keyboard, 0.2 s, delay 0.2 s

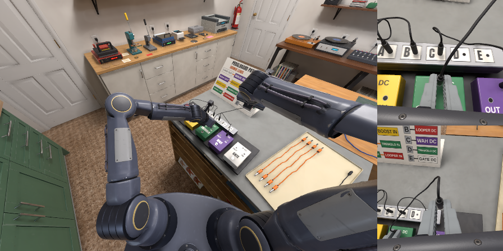R 292 384 449, 41 76 50, 77 0 -64, 10. L 150 590 528, 55 72 42, 61 0 -79, 9. Base. Camera 686, 0 77 64, 100 0 0

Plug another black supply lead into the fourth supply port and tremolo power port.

R> s1 x10 L> f9 s1 x9
